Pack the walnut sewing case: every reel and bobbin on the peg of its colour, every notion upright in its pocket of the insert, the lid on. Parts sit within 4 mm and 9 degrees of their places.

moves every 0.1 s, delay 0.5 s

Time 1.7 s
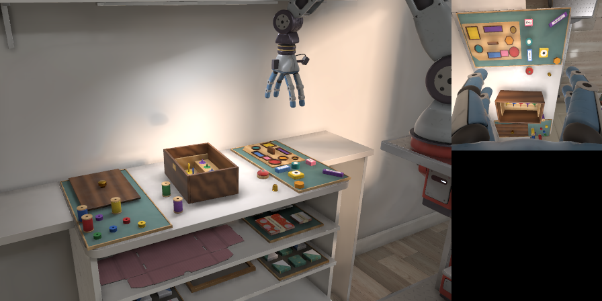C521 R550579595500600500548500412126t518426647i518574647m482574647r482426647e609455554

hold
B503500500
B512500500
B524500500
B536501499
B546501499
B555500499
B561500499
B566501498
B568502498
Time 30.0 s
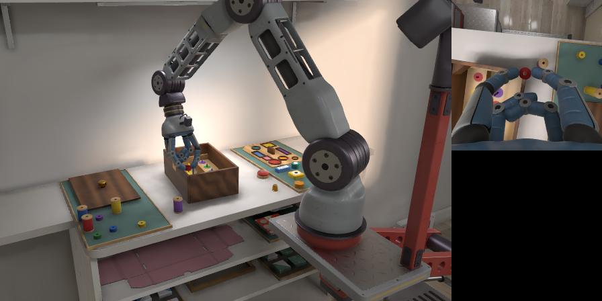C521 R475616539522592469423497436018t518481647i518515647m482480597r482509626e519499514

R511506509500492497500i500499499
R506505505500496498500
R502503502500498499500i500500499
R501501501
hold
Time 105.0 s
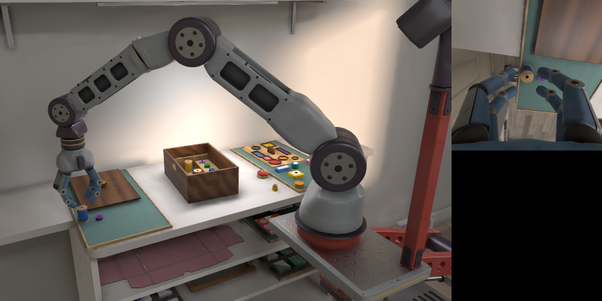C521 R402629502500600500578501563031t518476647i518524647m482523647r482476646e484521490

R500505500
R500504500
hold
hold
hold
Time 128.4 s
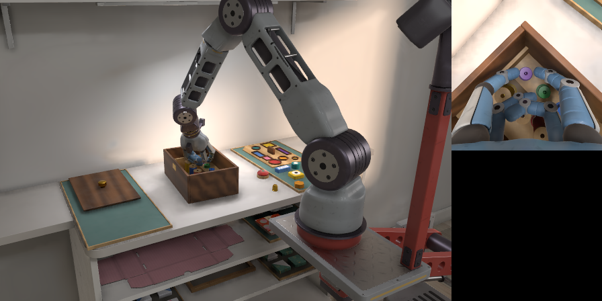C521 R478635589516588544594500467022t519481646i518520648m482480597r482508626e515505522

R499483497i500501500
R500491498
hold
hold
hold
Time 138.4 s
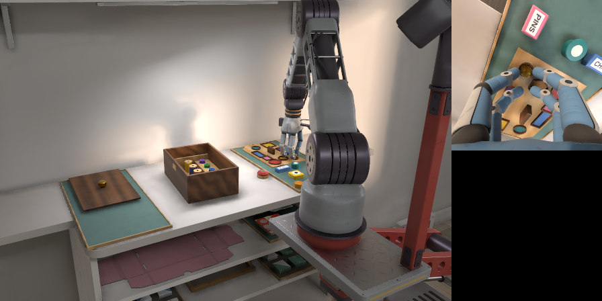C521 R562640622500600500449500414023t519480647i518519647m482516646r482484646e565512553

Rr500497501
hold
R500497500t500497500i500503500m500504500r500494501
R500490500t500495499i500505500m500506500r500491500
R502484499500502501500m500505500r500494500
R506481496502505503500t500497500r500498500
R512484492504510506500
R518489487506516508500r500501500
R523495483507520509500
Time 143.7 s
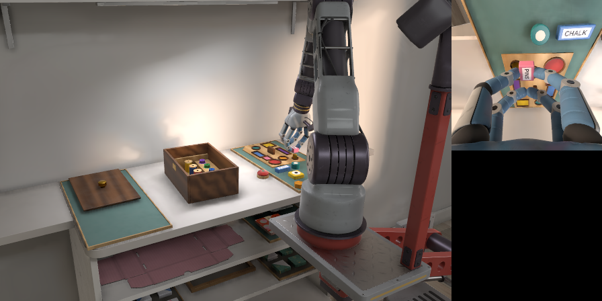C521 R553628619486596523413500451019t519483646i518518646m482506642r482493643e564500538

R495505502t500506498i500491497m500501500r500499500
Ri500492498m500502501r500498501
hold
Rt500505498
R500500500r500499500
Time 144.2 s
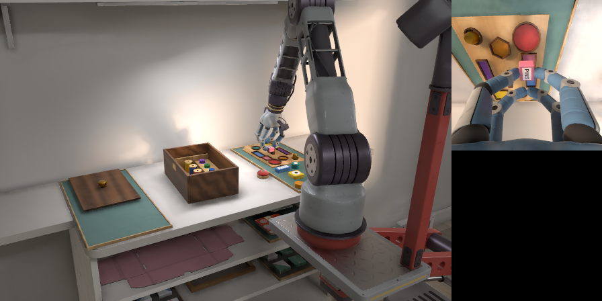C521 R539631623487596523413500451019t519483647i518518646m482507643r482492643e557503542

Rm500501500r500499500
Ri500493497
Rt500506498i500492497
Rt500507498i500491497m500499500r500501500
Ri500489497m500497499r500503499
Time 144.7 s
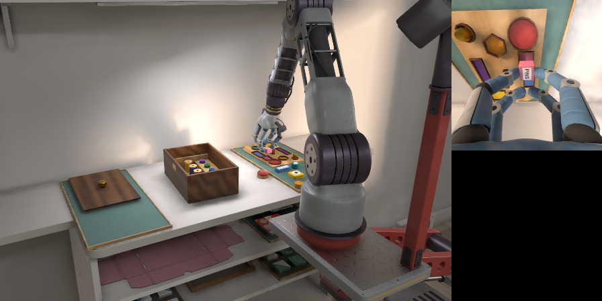C521 R538632623486596524413500451020t519483647i518519646m482509644r482490644e557504543

R500503500t500508497i500488496
R501508500i500489496
R501512500t500507498i500491497m500501500r500499500
R501512500t500506498i500492498
R500510500t500505498m500503501r500497501
R500508500i500493498
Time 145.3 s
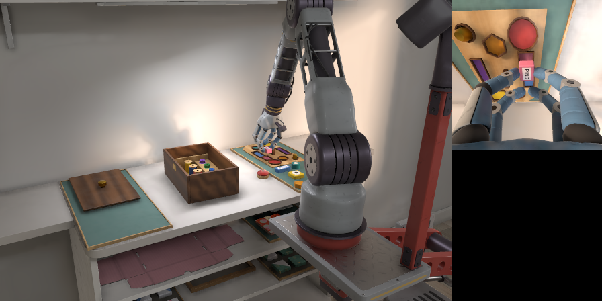C521 R538632623486596524413500451019t519483647i518518646m482508644r482492644e557504543

R500506500
Ri500492497m500500501
Rt500506498i500490497m500498500r500502500
Rt500507498i500489496m500497499r500503499
hold
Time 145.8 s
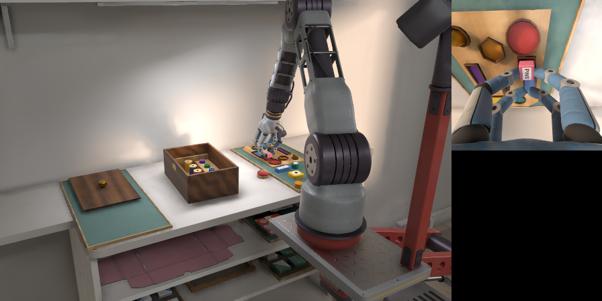C521 R538638623486596523413500451020t519483647i518519647m482510644r482490644e556507546

Rt500504499i500495499m500500499r500500499
Rt500500499i500500501m500502501r500498501
Rt500499500i500501500m500503501r500497501
Rm500503501r500497501
Rt500499500i500501499r500497500
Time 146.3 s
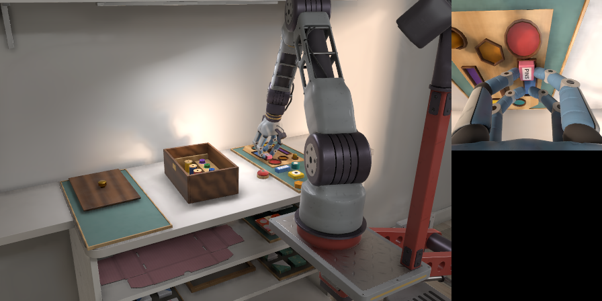C521 R538639623486596524413500451019t519483647i518518646m482508644r482491644e556507546

Rt500499499m500502500
Rt500495500i500505500m500506501r500494501
Rm500510501r500492501
Rt500497500i500503500r500491502
Ri500499500m500507501
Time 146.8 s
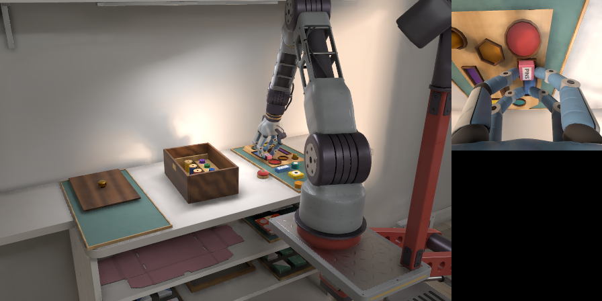C521 R538638623486596524413500451023t519481647i518520647m482511644r482489644e556507546

Ri500499500m500504501r500496501
Ri500499500
hold
hold
R500494500
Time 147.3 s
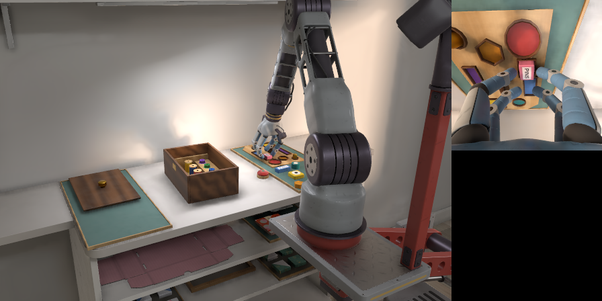C521 R538638623486596524413500451031t519477647i518524647m482520646r482480646e556507546

R500488500
R500484500
R500487500
R500492500
hold
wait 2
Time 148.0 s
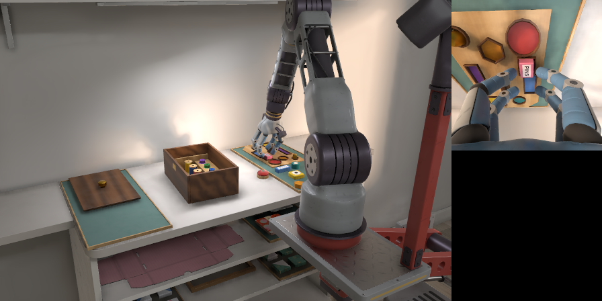C521 R538634623486596524413500451030t519477646i518523647m482522646r482478646e557505544

R502495498499504500500t500496500i500504500m500505500r500495500
R506490496498508500500t500495500i500505500m500506500r500494500
R513488491497513500500m500505500
R519491486496517500500
R528493479495521500500
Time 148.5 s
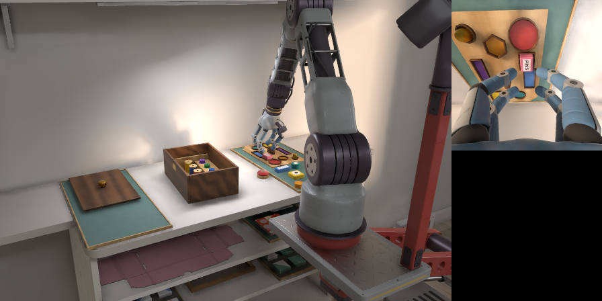C521 R538632623486596523413500451030t519477646i518523647m482522646r482478646e557504543

R536497473495522499500
R540500471495523499500
R536504473495523499500
R528507479496521498500
R520508485497518498500
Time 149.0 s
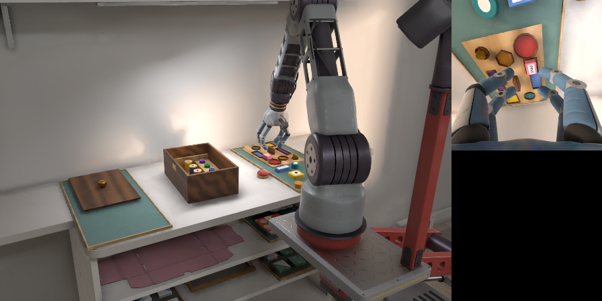C521 R546628617492598521403497474040t519472646i518528647m482528646r482472646e560500538

R511509492498512499500
R506509496498507499500
R502507498499503499500
R501503499
R501501500500501500500
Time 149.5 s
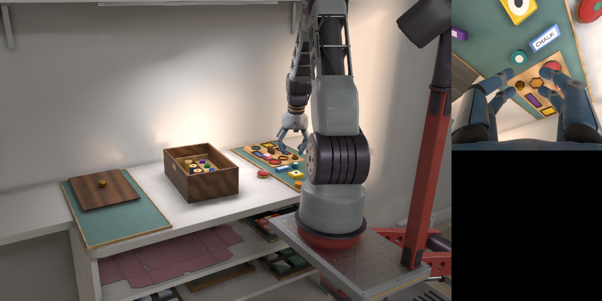C521 R563630605501599515401499512040t519472646i518528647m482528646r482472646e565496533

hold
hold
hold
hold
R499506500
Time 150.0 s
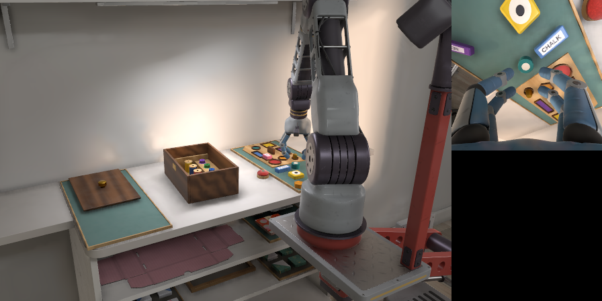C521 R565633604503599514402500519040t519472646i518528647m482528646r482472646e565497535

R499512500
R500514500
R500512500
R500510500
R500508500
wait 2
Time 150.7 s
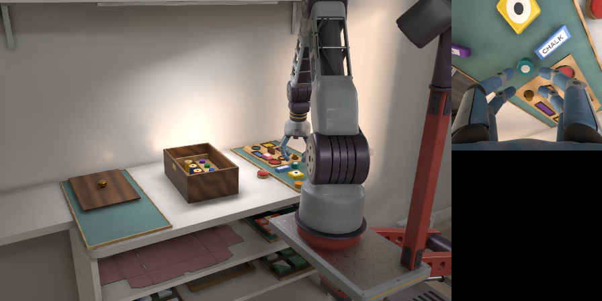C521 R565636604503599513402500519040t519472646i518528647m482528646r482472646e565499537

R500500500
hold
Rt500501500i500498500m500499500r500501500
Rt500504500i500495500m500495500r500504500
hold
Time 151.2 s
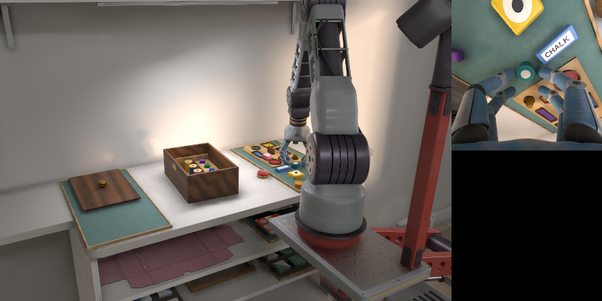C521 R565640604503599513402500519040t519472646i518528647m482528646r482472646e565501540

Rt500504500i500495500m500495500r500504500
Rt500504500i500495500m500495500r500504500
Rt500504500i500495500m500495500r500504500
Rt500501500r500504500
Rt500502500i500496499r500502500
Rt500506498i500490497m500492497r500507498
Rt500511496i500484494m500487495r500513495
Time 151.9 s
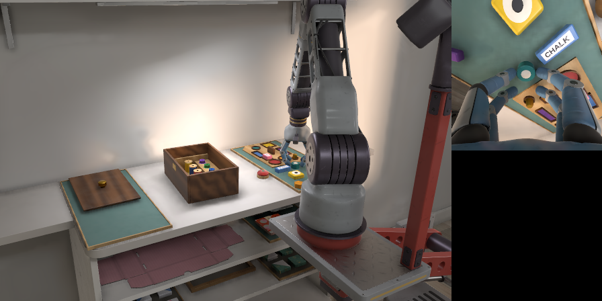C521 R565640604503599513402500519030t519477646i518523647m482522646r482476646e565501540

R500499500t500512496i500483494m500487495r500513495
R500493500t500513496i500482494m500490496r500511496
R499485502m500495498r500505499
R494480509500497500500t500512496i500483494r500502500
R487479518500494500500t500511497i500484495m500500501r500500501
R479483529500491499500t500509497i500486495m500501501r500498501
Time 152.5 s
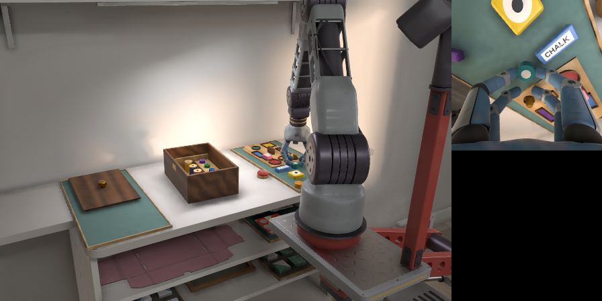C521 R565640604503599513402500519026t519478646i518520646m482511643r482487643e565501540

R473488538500489499500t500508497i500487496m500502501r500497501
R469494544500489500500t500507498i500489497m500504501r500496501
R467496547500489500500t500506498i500491497m500505501r500495501
R466499548500490500500m500504501
R466500547500491500500t500508498i500489497m500501501r500499501
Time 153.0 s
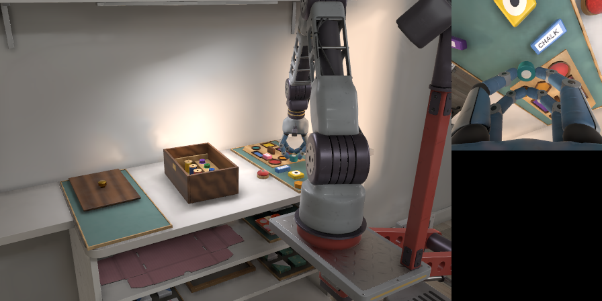C521 R561631609502599514401500514025t519479646i518520647m482507642r482492642e563499537

R469502544500491501500t500510497i500486495m500496499r500503499
R471503541501490501500t500511496i500484494m500494498r500506498
R476504534501490501500t500510497i500485495m500495498r500505498
R481505527501491501500t500509497i500486496m500499500r500501500
R488505518501493501500t500508497i500488496m500502501r500498501
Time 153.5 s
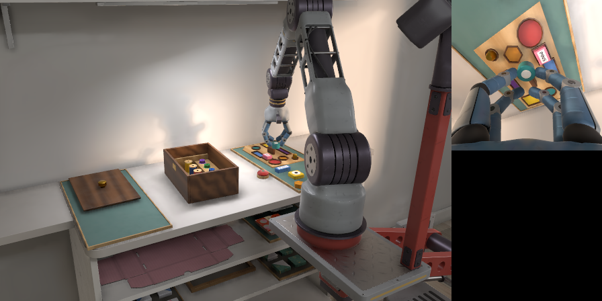C521 R542629635500599513400501493026t519478646i518521647m482511644r482487644e555511550

R492506511500496500500t500507498i500489497m500503502r500497502
R496504505500498500500i500490497m500504501r500496501
R498503503t500506498
Ri500491498m500503501r500497501
Ri500491497
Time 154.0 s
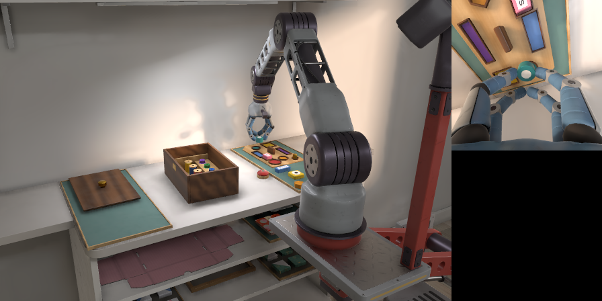C521 R531631650497599513402500478026t519479646i518521647m482507642r482491643e550523561

Rt500508498i500489497m500499500r500501500
Ri500488496m500498499r500503499
hold
Rr500501499
Rt500507498i500490497m500501500r500499500
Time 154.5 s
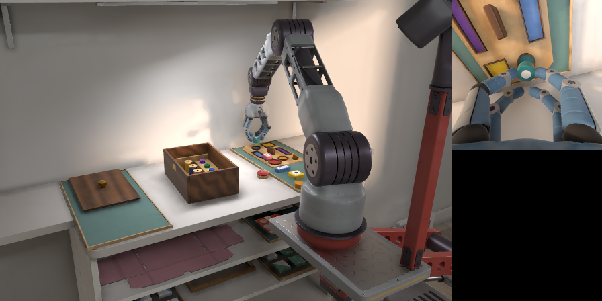C521 R530632652497599513403500476026t519478646i518521647m482511644r482487644e549526562

Rt500506498i500491497m500502501r500497501
R500501500m500503501r500497501
R500506499i500492498
R500511499i500491497m500501500
R500513500t500507498i500490497m500499500r500501500
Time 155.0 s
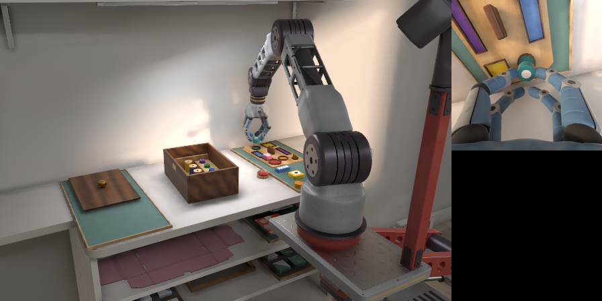C521 R530632652497599513403500476026t519479647i518521647m482511644r482488644e549525562

R500511501t500508497i500489496m500497499r500502499
R500509500i500488496r500503499
R500507500
R500505500r500501500
hold
hold
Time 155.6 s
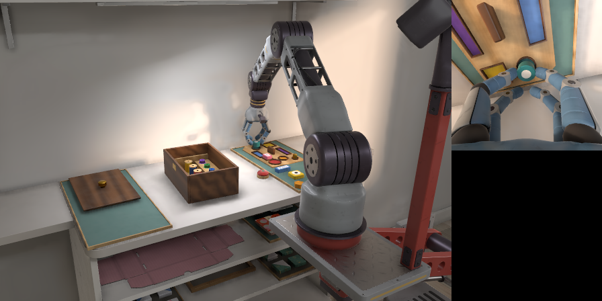C521 R530637652497599513403500476026t519479647i518521647m482511644r482487644e549528563

Rt500506499i500491498
Rt500502499i500497499
Rt500499500i500501500
Rm500501500r500499500
Rt500499500i500501500m500502500r500498500
Rt500499500i500501500
Rt500497500i500503500m500504500r500496500
Rt500496500i500504500m500504500r500496500
Rt500497500i500503500m500507501r500493501
Rt500499500m500510502r500492502
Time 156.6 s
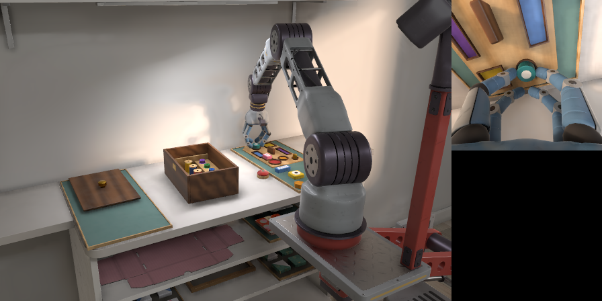C521 R530639652497599513403500476030t519477646i518523647m482511643r482487644e549528564

Rt500501500m500510502r500492502
Rm500508502r500494502
Rr500496501
hold
hold
R500492500t500496500i500503499m500504500r500496500
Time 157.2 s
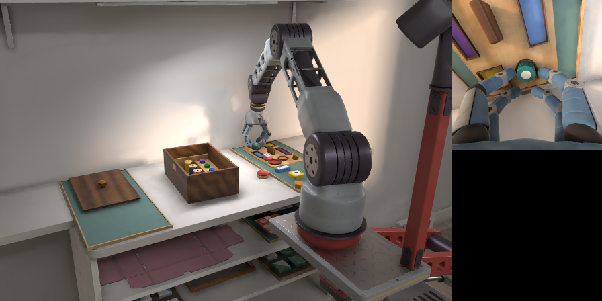C521 R530639652497599513403500476037t519473647i518526647m482519645r482479645e549528564

R501484498500499500500t500493500i500507499m500508500r500492500
R505480489500498500500t500493500i500507500
R510483477500497500500
R515487463500496501500
R519492453500494501500
R523495447499494501500
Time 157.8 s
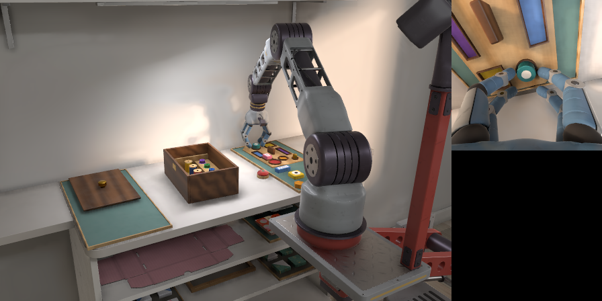C521 R530637652497599513403500476039t519472647i518527647m482527646r482473646e549527563

R523497445499495500500
R523499445499496500500
R523500445499496500500
R524501445499496500500
R523501445500496500500
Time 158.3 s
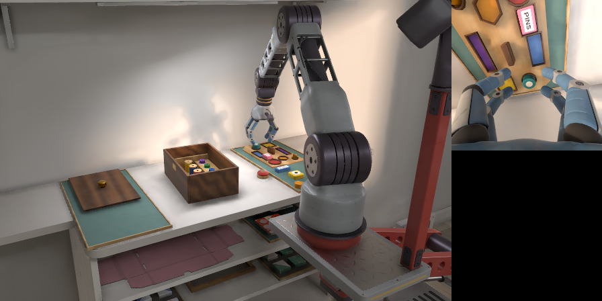C521 R537630635494599513405499468050t519467647i518533647m482533646r482467646e555510550

R522502448500495500500
R520503452500495499500
R517504459499496499500
R514505467499496499500
R509506479
